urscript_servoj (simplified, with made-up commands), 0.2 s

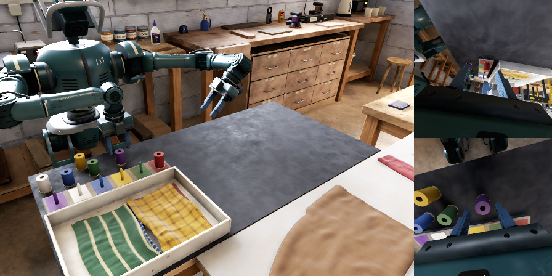R joints 93 16 -90 105 -87 90 -92, 378 4 67, -1 0 -100, -2 100 0, 55. L joints 89 64 -76 77 127 -96 -77, 479 325 170, -7 -64 -76, 100 -10 0, 58. Torso joints 287. Base. Camera 1314 -293 651, -70 51 -50, 58 81 2
right: servoj([1.6192, 0.2767, -1.5789, 1.8253, -1.5158, 1.5685, -1.6088])
right: rq_move(128)
left: servoj([1.5549, 1.1213, -1.3278, 1.3376, 2.2128, -1.6709, -1.3406])
left: rq_move(120)
set_torso([0.287])
set_base([0.000, 0.000, 0.0000])

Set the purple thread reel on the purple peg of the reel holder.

right: servoj([1.5848, 0.2766, -1.6088, 1.8266, -1.5581, 1.5380, -1.6075])
set_base([0.000, 0.000, 0.0001])
